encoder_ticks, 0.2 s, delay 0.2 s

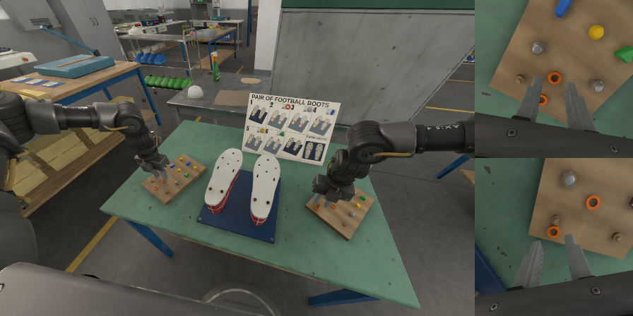R joints 106 32 -123 115 -63 3 0, 472 -241 70, 0 0 -100, -18 -98 0, 29. L joints 105 51 -124 102 -67 5 -47, 499 407 58, 0 0 -100, -11 -99 0, 29. Torso joints 675. Base. Camera 131 14 594, 70 11 -71, 16 -99 0
3260,2411,653,3358,1333,2084,2052,29,3248,2628,637,3209,1291,2102,1514,29,675,0,0,2048

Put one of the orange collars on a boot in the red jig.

3243,2407,650,3355,1340,2069,2056,29,3249,2627,637,3208,1290,2104,1515,29,675,0,0,2048
